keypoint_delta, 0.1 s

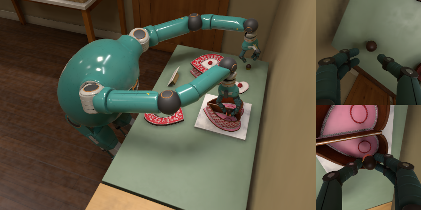R 307 936 843, 15 97 -17, 89 -21 -41, 22, tips 0 -19 146, 12 19 147, -12 20 146. L 503 966 1266, 21 97 11, -94 23 -24, 36, tips 0 27 146, 12 -26 147, -12 -26 147. Base. Camera 1838, -1 73 69, 100 2 0

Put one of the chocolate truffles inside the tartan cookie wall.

R505512501516497493490503505t500504499i500497499m500497499 L500499499495502499503500501t500500500i500499500m500500500 B500500500
